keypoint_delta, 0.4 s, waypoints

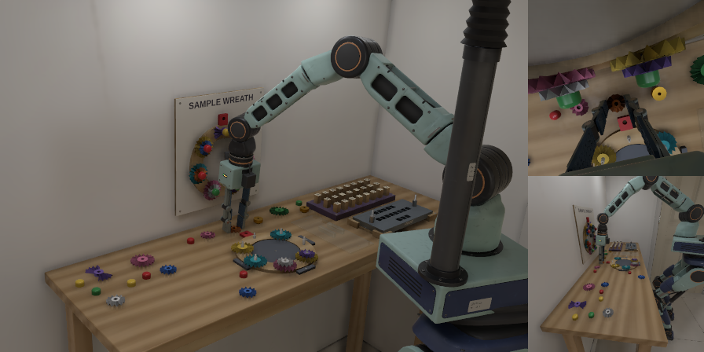R -48 685 1459, -6 100 7, 76 0 65, 37. Base. Camera 1490, 2 35 94, 100 -5 0

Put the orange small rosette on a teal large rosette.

R502477496503500503496500496
